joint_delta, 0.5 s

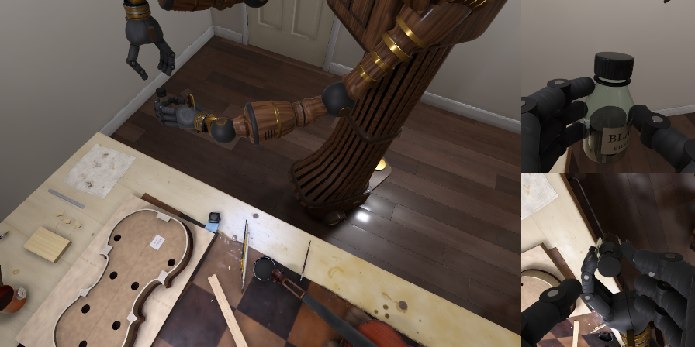R joints 60 -15 52 3 -105 167, 727 -42 307, 8 20 -98, -89 -43 -16, 45, tips 0 -32 144, 23 31 146, 0 30 146, -23 31 146. L joints 23 -7 65 77 -47 -8, 728 -10 204, 64 -77 -10, -77 -62 -18, 35, tips 0 27 144, 23 -20 146, 0 -25 147, -23 -26 146. Torso joints 933. Camera 632 699 847, -15 -50 -85, -95 30 0

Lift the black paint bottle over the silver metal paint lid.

R492498489495520498489t500505499i500497500m500497500r500497499 L500500501500500500485t500471489i500518493m500520494r500516495
